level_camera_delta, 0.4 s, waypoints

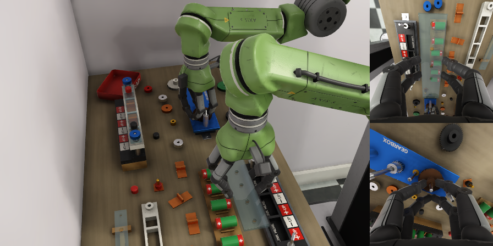R 13 628 763, 0 100 0, 62 0 -79, 12, tips 18 -14 146, 18 14 146, -18 5 146, -18 -6 146. L 87 533 440, 0 100 1, -99 1 -17, 38, tips 18 27 146, 18 -27 146, -18 -27 146, -18 27 146. Base. Camera 683, -2 66 75, 100 3 0

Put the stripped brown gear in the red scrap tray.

R500471500500500500488t500514494i500479490m500481489r500519489 L500500500500500500486t500485496i500520494m500520494r500479494 B500500500
